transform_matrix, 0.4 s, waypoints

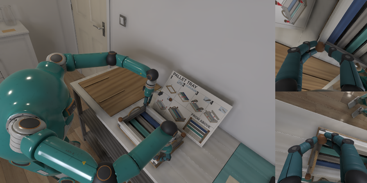R 599 -255 906, 0 -1 -100, -81 58 0, 17, tips 0 -17 145, 12 16 146, -12 19 147. L 607 127 906, -1 1 -100, -50 -87 0, 17, tips 0 17 145, 12 -18 147, -12 -17 146. Base. Camera 363 -627 1683, 17 74 -66, 99 -13 10
right matrix: -0.583 -0.813 -0.003 0.599 -0.813 0.583 -0.009 -0.255 0.009 -0.003 -1.000 0.906; gripper: 0.017; thumb: 0.000 -0.017 0.145; index: 0.012 0.016 0.146; middle: -0.012 0.019 0.147
left matrix: 0.869 -0.495 -0.006 0.607 -0.495 -0.869 0.007 0.127 -0.008 -0.003 -1.000 0.906; gripper: 0.017; thumb: 0.000 0.017 0.145; index: 0.012 -0.018 0.147; middle: -0.012 -0.017 0.146
base: 0.000 0.000 0.000

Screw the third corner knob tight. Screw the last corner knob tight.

right matrix: -0.998 -0.057 -0.001 0.599 -0.057 0.998 -0.012 -0.255 0.002 -0.012 -1.000 0.906; gripper: 0.002; thumb: 0.000 -0.003 0.140; index: 0.012 0.006 0.143; middle: -0.012 0.005 0.142
left matrix: 0.169 -0.986 -0.002 0.607 -0.986 -0.169 0.003 0.127 -0.003 0.001 -1.000 0.906; gripper: 0.003; thumb: 0.000 0.002 0.139; index: 0.012 -0.005 0.142; middle: -0.012 -0.007 0.143
